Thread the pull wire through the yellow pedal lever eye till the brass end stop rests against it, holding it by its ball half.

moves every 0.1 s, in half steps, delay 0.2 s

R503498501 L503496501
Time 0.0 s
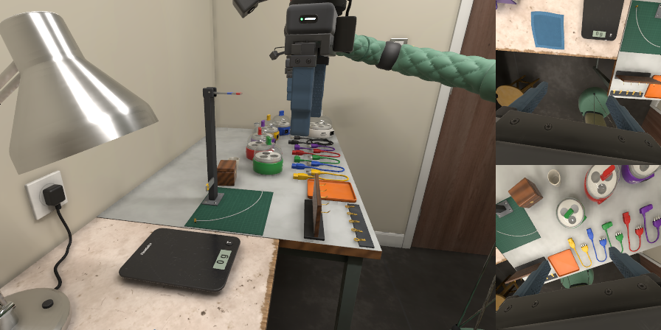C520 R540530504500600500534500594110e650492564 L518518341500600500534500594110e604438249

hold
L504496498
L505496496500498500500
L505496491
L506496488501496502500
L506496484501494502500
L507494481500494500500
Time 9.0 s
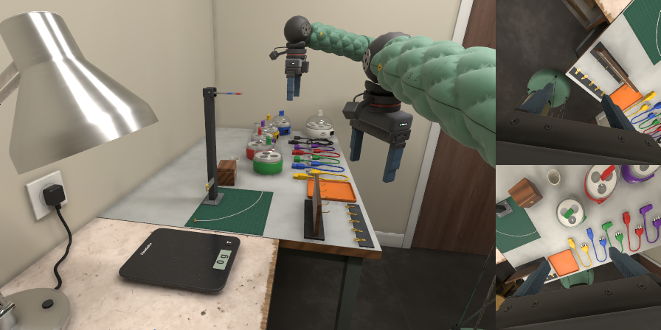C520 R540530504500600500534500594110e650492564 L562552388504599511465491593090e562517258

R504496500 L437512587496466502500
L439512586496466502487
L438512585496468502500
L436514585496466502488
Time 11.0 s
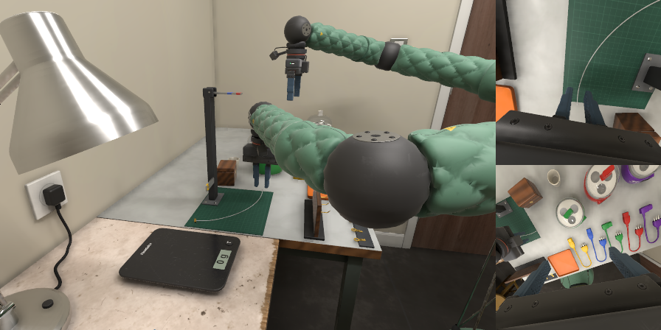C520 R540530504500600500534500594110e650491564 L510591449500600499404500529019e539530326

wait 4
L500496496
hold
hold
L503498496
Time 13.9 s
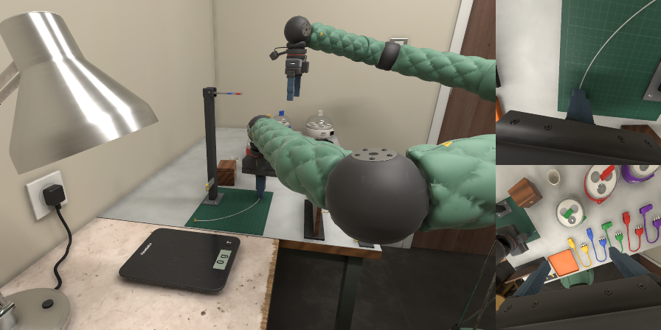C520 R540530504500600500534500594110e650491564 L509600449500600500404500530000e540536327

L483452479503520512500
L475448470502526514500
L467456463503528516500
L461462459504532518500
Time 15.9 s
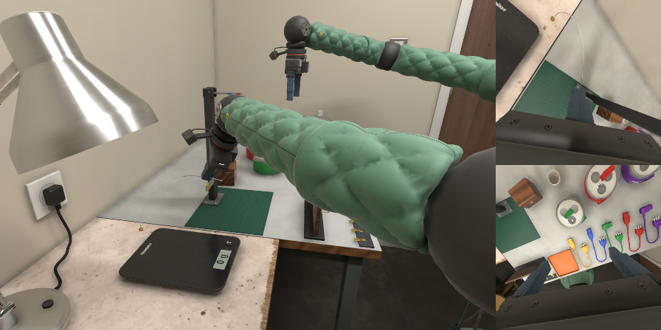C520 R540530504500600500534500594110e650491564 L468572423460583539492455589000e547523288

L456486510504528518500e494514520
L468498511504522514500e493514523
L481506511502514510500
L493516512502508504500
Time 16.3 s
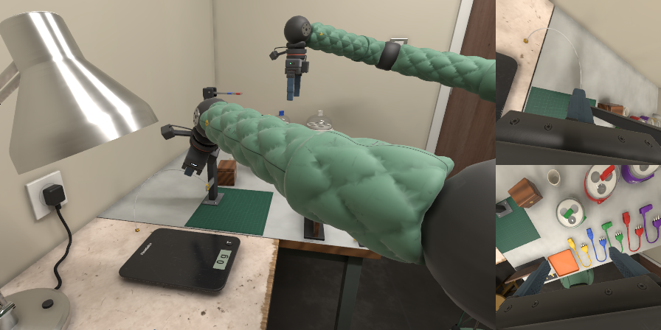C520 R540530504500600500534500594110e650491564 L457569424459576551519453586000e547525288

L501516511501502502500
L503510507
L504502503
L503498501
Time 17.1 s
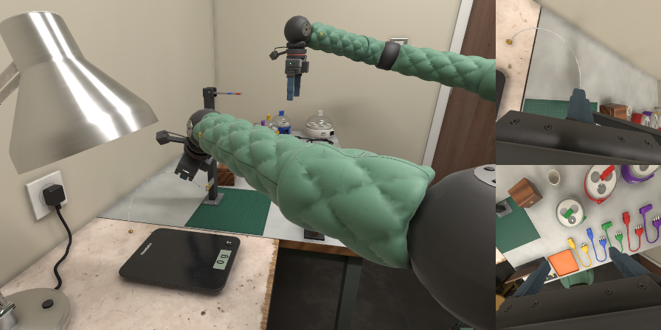C520 R540530504500600500534500594110e650491564 L455573427460574554527453584000e546527291

L503496501
hold
L503496501
hold
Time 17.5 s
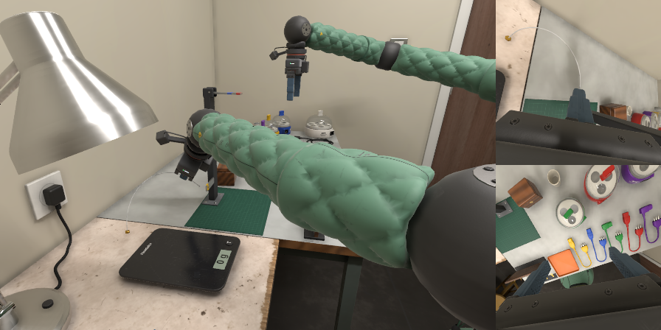C520 R540530504500600500534500594110e650491564 L455573427460574554527453584000e546527291

hold
hold
hold
hold
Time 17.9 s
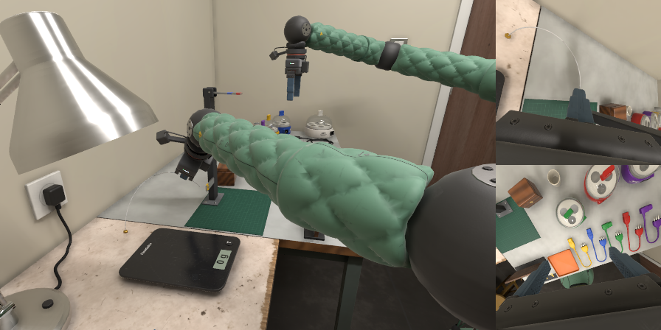C520 R540530504500600500534500594110e650491564 L455573428460574554527453584000e546527291

hold
hold
hold
hold
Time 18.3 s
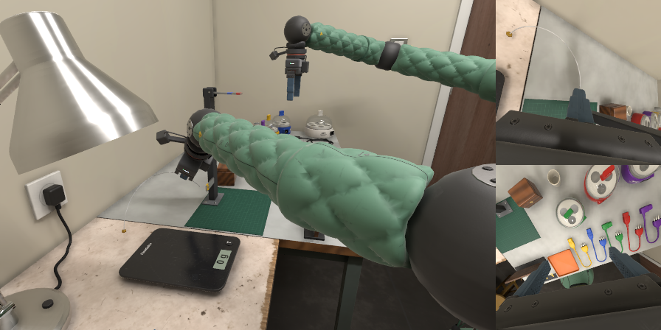C520 R540530504500600500534500594110e650491564 L455573428460574554527453584000e546527291

hold
hold
hold
hold
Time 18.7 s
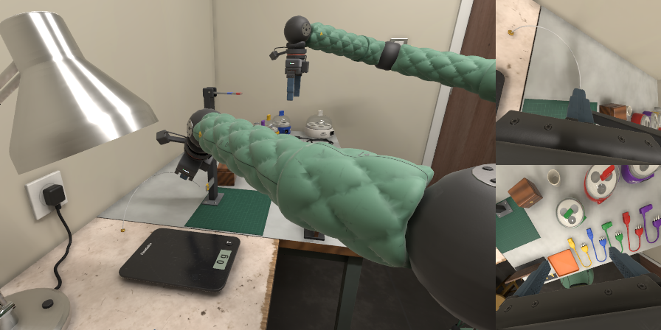C520 R540530504500600500534500594110e650491564 L455573428460574554527453584000e546527291

hold
hold
hold
hold
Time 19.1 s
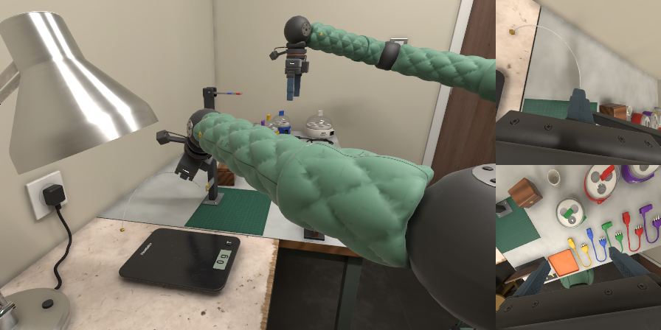C520 R540530504500600500534500594110e650491564 L455573428460574554527453584000e546527291

hold
L504498500
L509498500
L512500503
L517502503
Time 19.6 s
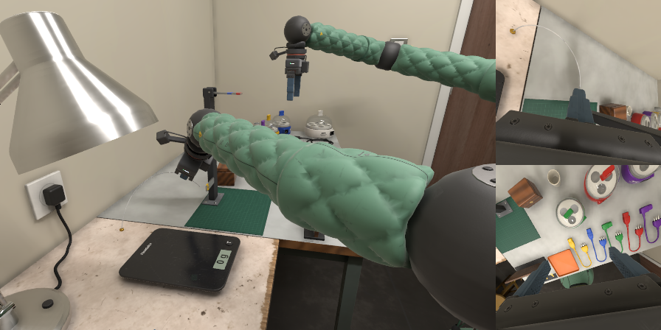C520 R540530504500600500534500594110e650491564 L455573428460574554527453584000e546528291

L516502501
L515500499
L513498500
L513498498
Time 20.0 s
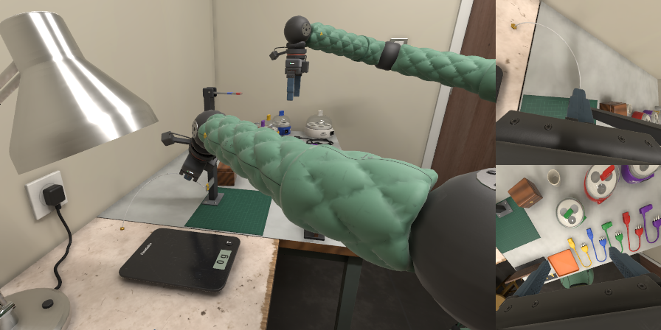C520 R540530504500600500534500594110e650491564 L457574428459574554527453584000e546528290

L510498498
L511500499
L513502498
L513506500
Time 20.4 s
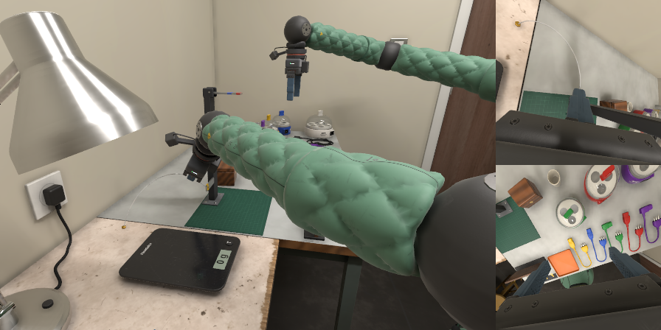C520 R540530504500600500534500594110e650491564 L460574428460574554527453584000e547528289

L515508499
L520510500
L521510499e497506508
L521510499
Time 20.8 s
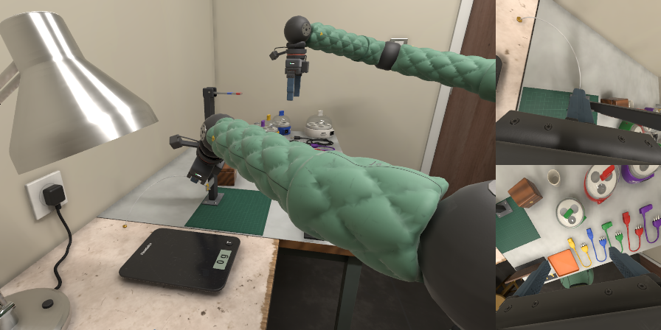C520 R540530504500600500534500594110e650491564 L462576428460574554527453584000e547529288

L517506499
L511504499
hold
hold
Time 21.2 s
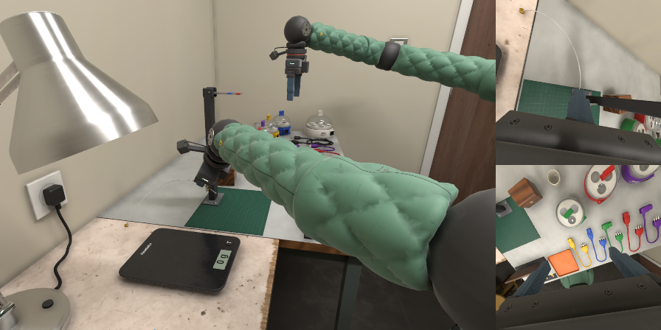C520 R540530504500600500534500594110e650491564 L466579428460574554527453584000e548529286

hold
hold
hold
hold
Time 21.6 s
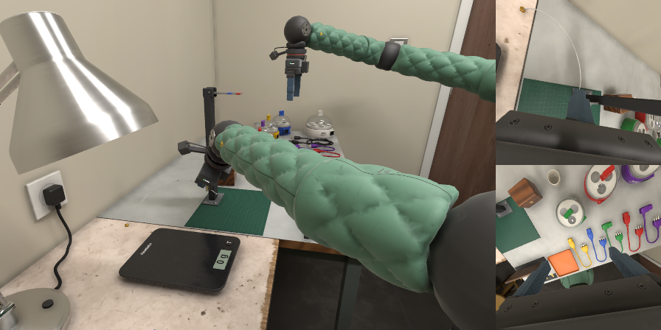C520 R540530504500600500534500594110e650491564 L466579428460574554527453584000e548530286

hold
hold
L502498499500500500513
hold
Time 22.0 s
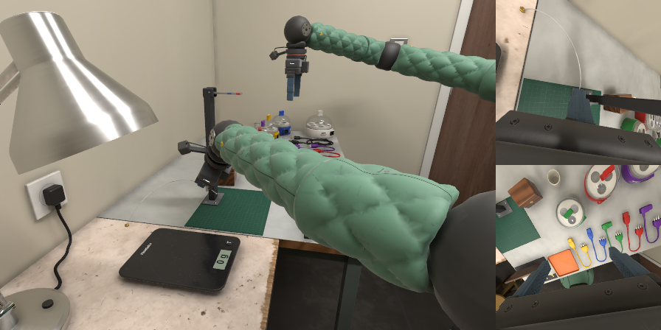C520 R540530504500600500534500594110e650491564 L466579428460574554527453584000e548530286

hold
hold
hold
hold
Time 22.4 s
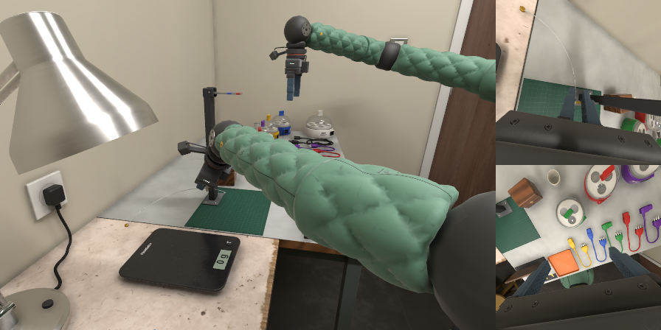C520 R540530504500600500534500594110e650491564 L466580428460574554527453584013e548530286

hold
hold
L503490496498500501500
L506482493496498500504
L515472489491496500500
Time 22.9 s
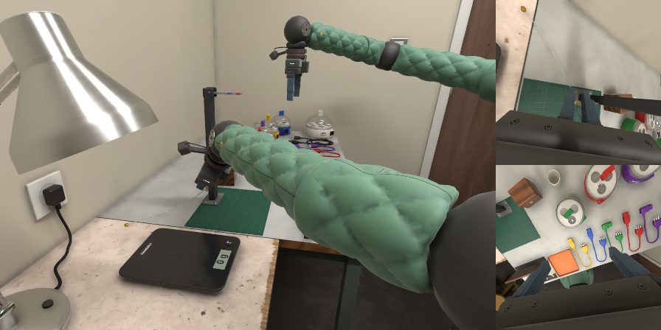C520 R540530504500600500534500594110e650491564 L466580428460574554527453584013e548530286

L527466487487492500505
L540468492483490501500
L547474497482490500500
L541486503484492499500e490480525
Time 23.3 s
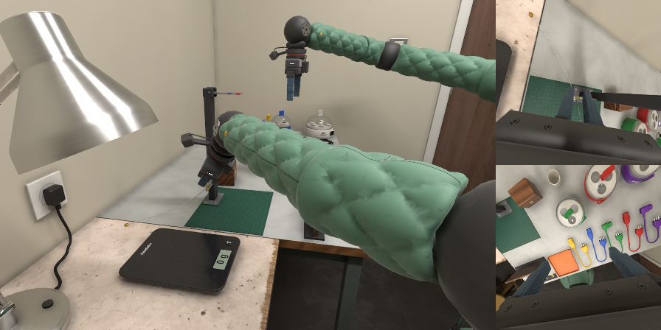C520 R540530504500600500534500594110e650491564 L469575426458577548524458588018e548526285

L527496505489494501500
L511510508494496501500
L495520509
L492516506
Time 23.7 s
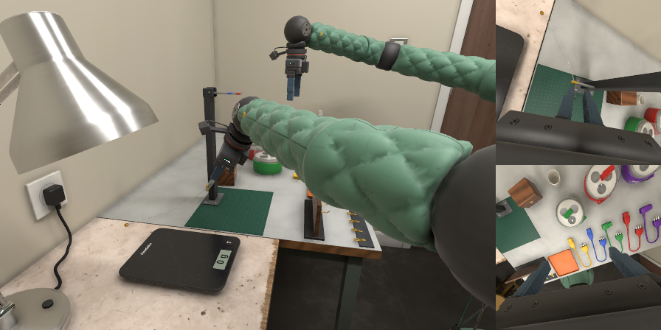C520 R540530504500600500534500594110e650492564 L477572426455581537519468593018e547521287

L495508504
hold
R504496498
L502498499500500500482
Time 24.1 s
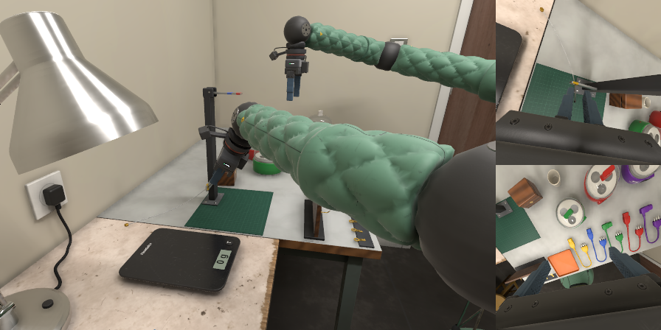C520 R540530504500600500534500594110e650492564 L475576427455582536518469593018e546523289

L502498499
hold
hold
hold
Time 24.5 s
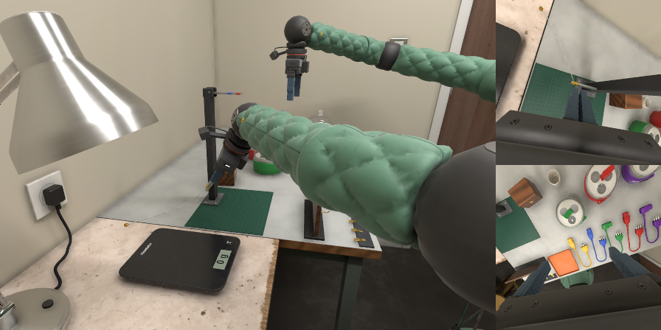C520 R540530504500600500534500594110e650492564 L475576428455582536518469593002e546523290

hold
L507498501499500498500
L515500504498500496500
L536506510496496491500
L555512514494494483500e490504531
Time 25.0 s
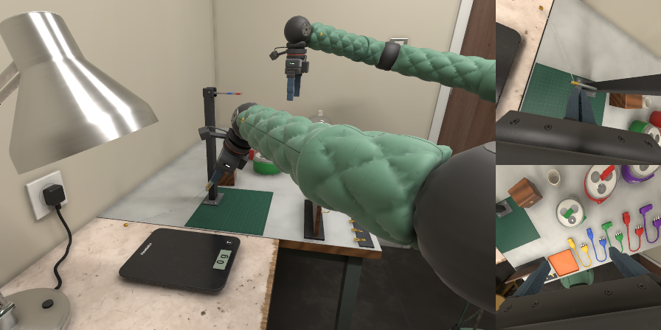C520 R540530504500600500534500594110e650492564 L476576428455582536518469593002e546523290

L571514519492492479500e488500539
L581516521492490477500e488500539
L586520523491490476500
L582516523490492474500
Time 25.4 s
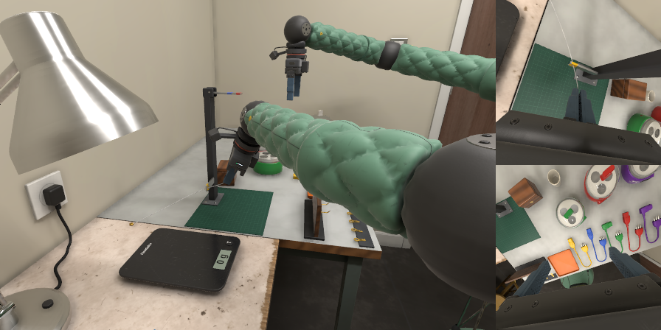C520 R540529504500600500534500594110e650491564 L486578431463588531511471595002e545522293

L581520526489490472500
L582522532489490472500
L574524536488488470500e486514564
L572526541489488468500
